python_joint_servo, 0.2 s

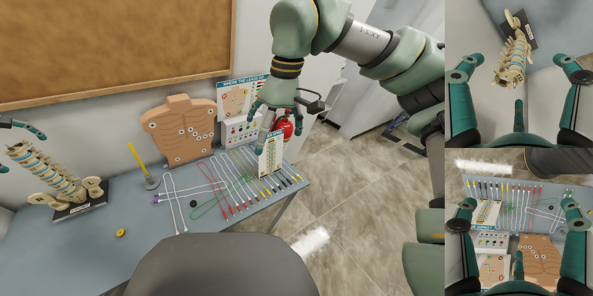R joints 109 32 -78 105 -118 135 117, 432 -133 1180, 0 0 -100, 0 100 0, 142, tips 0 -82 147, 71 41 147, -71 41 147. L joints 125 76 -107 79 -140 129 161, 429 617 1125, 8 13 -99, -88 -45 -13, 125, tips 0 70 147, 62 -35 147, -60 -35 147. Torso joints 392. Base. Camera 108 1 1431, 72 -1 -69, -2 -100 0
right.servo_j([1.911, 0.564, -1.368, 1.833, -2.057, 2.353, 2.049])
right.gripper.move(0.142)
right.move_thumb(0.000, -0.082, 0.147)
right.move_index(0.071, 0.041, 0.147)
right.move_middle(-0.071, 0.041, 0.147)
left.servo_j([2.177, 1.328, -1.871, 1.372, -2.437, 2.258, 2.805])
left.gripper.move(0.125)
left.move_thumb(0.000, 0.070, 0.147)
left.move_index(0.062, -0.035, 0.147)
left.move_middle(-0.060, -0.035, 0.147)
torso.move(0.392)
base.move(0.000, 0.000, 0.000)

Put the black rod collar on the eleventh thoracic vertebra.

right.servo_j([1.910, 0.565, -1.369, 1.833, -2.057, 2.352, 2.047])
left.servo_j([2.218, 1.221, -1.866, 1.386, -2.443, 2.368, 2.808])
left.gripper.move(0.110)
left.move_thumb(0.000, 0.065, 0.147)
left.move_index(0.052, -0.030, 0.147)
left.move_middle(-0.051, -0.030, 0.146)
